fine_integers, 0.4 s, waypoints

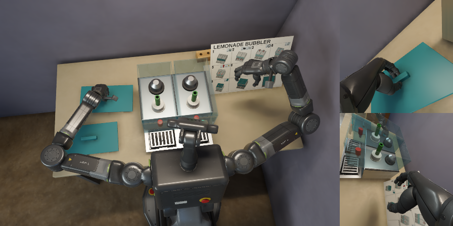R 436 -312 303, -4 -6 -100, 58 81 -7, 62, tips 15 8 125, 24 85 126, 7 85 125, -10 40 66, -22 39 59. L 561 369 31, 0 0 -100, -100 9 0, 13, tips 15 -33 124, 23 -61 125, 6 -61 125, -10 -40 63, -21 -39 57. Base. Camera -81 99 1343, 36 -5 -93, -12 -99 1
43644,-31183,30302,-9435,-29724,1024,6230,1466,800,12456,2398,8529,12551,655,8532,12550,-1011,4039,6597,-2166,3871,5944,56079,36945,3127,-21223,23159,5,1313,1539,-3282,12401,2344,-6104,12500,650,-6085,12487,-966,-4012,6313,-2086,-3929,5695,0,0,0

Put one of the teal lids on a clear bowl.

43640,-31174,30309,-9437,-29728,1026,6242,1470,809,12458,2396,8546,12551,652,8549,12553,-1014,4043,6596,-2138,3865,5947,56154,36901,5260,-21221,23152,-7,0,1672,-5035,11817,2230,-5311,12239,560,-5092,12042,-964,-4014,5915,-2080,-4005,5348,-5,0,-1
